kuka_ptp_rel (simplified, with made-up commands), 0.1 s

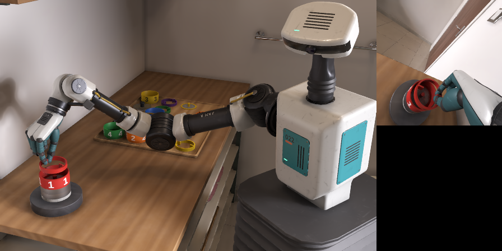R joints 58 44 76 58 -94 -30, 595 -488 937, 6 1 -100, 90 43 6, 0, tips 15 40 124, 17 54 125, 6 45 63, -10 43 56, -22 41 51. Torso joints 227. Base. Camera 857 594 1543, -52 -74 -42, -83 56 4

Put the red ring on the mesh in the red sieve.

PTP_REL {A1 -0.69, A2 -0.22, A3 0.74, A4 -0.54, A5 0.44, A6 0.05}
